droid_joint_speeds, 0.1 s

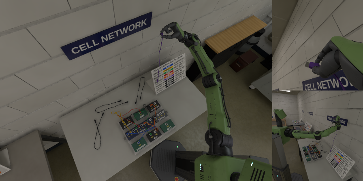R joints 28 92 47 54 139, 445 -651 1602, 81 58 -4, 37 -46 80, 1, tips 16 36 123, 16 60 125, 7 45 62, -10 44 56. Torso joints 862. Base. Camera 503 -42 2116, 5 -42 -91, -99 -17 2

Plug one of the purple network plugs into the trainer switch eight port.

[0.15, -0.53, 0.40, -0.69, -0.85, 1.00, 0.000, 0.000, 0.000, 0.000, 0.000, 0.000, 0.000, 0.000, 0.000, 0.000, 0.000, 0.000, 0.013, 0.000, 0.000, 0.00]
